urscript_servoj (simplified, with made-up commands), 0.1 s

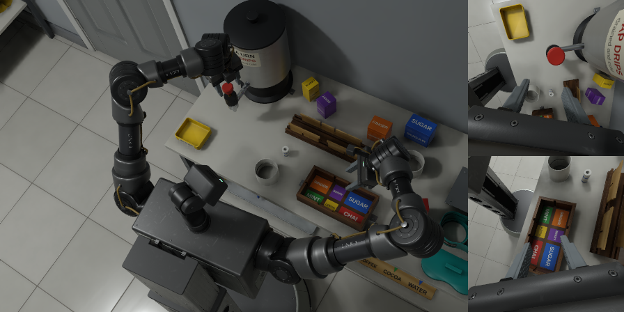R joints -25 128 29 117 -44 55 -132, 397 -311 919, -19 50 -85, 93 36 0, 50. L joints 150 7 -131 87 -66 62 -139, 500 135 1053, 0 0 -100, 87 -49 0, 58. Torso joints 511. Base. Camera -293 -564 2540, 34 34 -88, 44 -88 -17
right: servoj([-0.4422, 2.2398, 0.5046, 2.0485, -0.7735, 0.9562, -2.3110])
right: rq_move(138)
left: servoj([2.6254, 0.1177, -2.2804, 1.5106, -1.1567, 1.0734, -2.4239])
left: rq_move(122)
set_torso([0.511])
set_base([0.000, 0.000, 0.0000])

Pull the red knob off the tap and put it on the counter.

left: servoj([2.5972, 0.1261, -2.3171, 1.4637, -1.1952, 1.0598, -2.3444])
set_base([0.000, 0.000, 0.0002])
